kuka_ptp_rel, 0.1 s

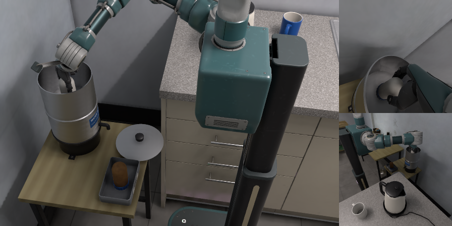R joints 96 34 -112 103 60 -91 126, 564 -148 292, 0 1 -100, 59 -81 0, 42, tips 15 18 124, 24 76 125, 6 75 125, -10 43 56, -22 42 51. Torso joints 770. Base. Camera 84 771 1189, 9 -68 -72, -99 -15 2

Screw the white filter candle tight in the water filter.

PTP_REL {A1 -1.08, A2 -1.43, A3 1.37, A4 -3.04, A5 2.74, A6 -3.08, A7 4.56}
GRIP(27.8)
